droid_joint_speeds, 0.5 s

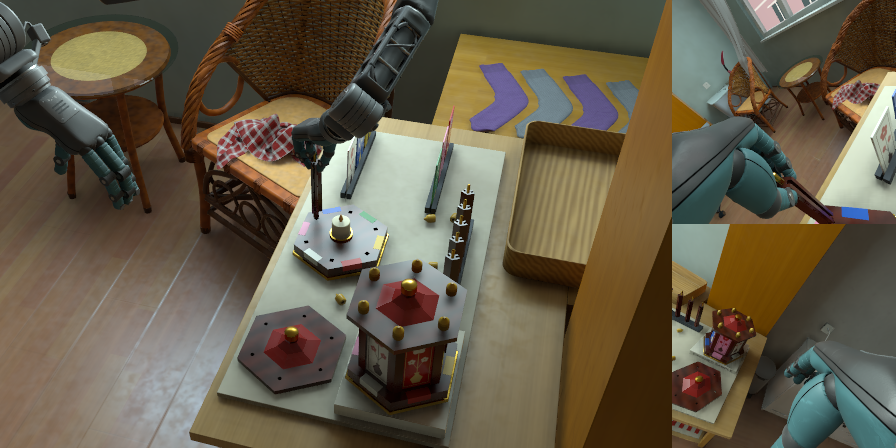R joints 26 68 -10 116 78 -77 1, 501 -345 487, 1 -1 -100, 87 50 0, 96, tips 15 -12 123, 21 106 124, 4 106 125, -13 107 122. L joints 54 36 -87 95 98 -88 -111, 333 117 191, -6 -2 -100, 98 21 -6, 6, tips 15 -37 124, 23 -58 125, 6 -57 125, -10 -43 56. Torso joints 551. Base. Camera 1364 -538 1165, -60 41 -68, 57 82 -1

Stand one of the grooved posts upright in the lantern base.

[0.00, 0.00, 0.00, 0.00, 0.00, 0.00, 0.00, 0.00, 0.000, 0.000, 0.000, 0.000, 0.000, 0.000, 0.000, 0.000, 0.000, 0.000, 0.000, 0.000, -0.05, -0.04, -0.02, -0.09, -0.04, 0.04, -0.06, 1.00, 0.000, 0.000, 0.000, 0.000, 0.000, 0.000, 0.000, 0.000, 0.000, 0.000, 0.000, 0.000, 0.000, 0.000, 0.000, 0.000]
